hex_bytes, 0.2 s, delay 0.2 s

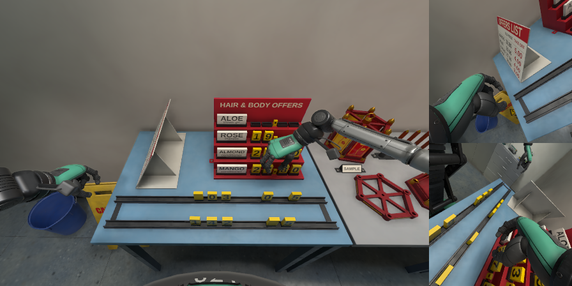R 216 517 375, -1 100 0, -100 -1 -9, 30, tips 15 24 124, 24 69 126, 7 69 125, -10 41 66, -21 39 59. L -378 482 263, 0 100 0, 0 0 -100, 5, tips 15 -39 124, 21 -82 125, 6 -37 72, -10 -40 66, -22 -39 60. Base. Head 0 46. Camera 668, 0 72 69, 100 0 0

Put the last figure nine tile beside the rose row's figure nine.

91889686980C8144DCB13800800800800800800800800800800800800800800800800800800800800800F2E800800800800800800800800800800800800800800800800800800800800
